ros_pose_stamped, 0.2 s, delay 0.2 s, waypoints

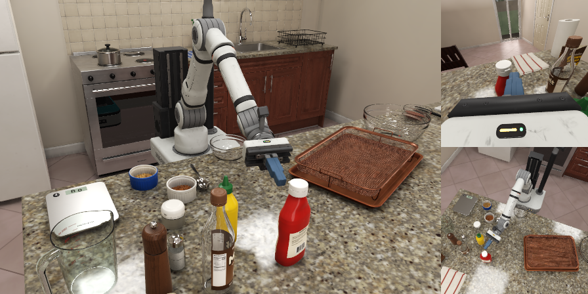R 798 -105 192, 94 -26 -24, -27 -96 0, 0. Camera 1319 -542 589, -79 43 -43, 47 88 1
pose: {position: {x: 0.7983, y: -0.1049, z: 0.1921}, orientation: {x: 0.779, y: -0.107, z: 0.612, w: 0.083}}
gripper: {position: 0.0000}

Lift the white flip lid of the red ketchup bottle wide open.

pose: {position: {x: 0.8017, y: -0.1040, z: 0.1808}, orientation: {x: 0.779, y: -0.106, z: 0.613, w: 0.084}}
gripper: {position: 0.0004}
